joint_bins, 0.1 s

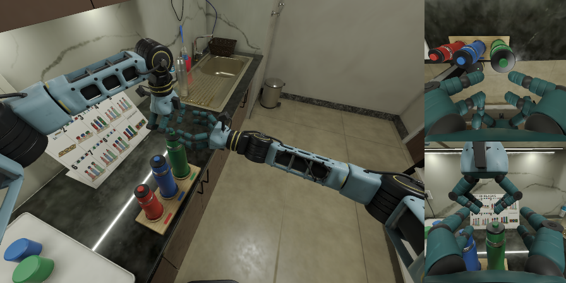R joints 55 39 -76 100 3 7 149, 538 59 1174, 42 91 0, 91 -42 0, 82, tips 19 -49 131, 19 49 131, -19 48 131, -19 -49 131. L joints 93 27 -85 77 -89 97 24, 547 120 1164, 0 0 -100, 90 -44 0, 32, tips 19 25 110, 19 -23 110, -19 -23 109, -19 23 109. Torso joints 845. Base. Camera 135 -2 1545, 68 -2 -74, -3 -100 0

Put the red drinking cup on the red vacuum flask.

128 128 128 128 128 128 128 187 128 128 128 128 128 128 128 128 128 128 128 128 126 128 127 128 127 126 128 69 128 128 128 128 128 128 128 128 128 128 128 128 128 128 128 128
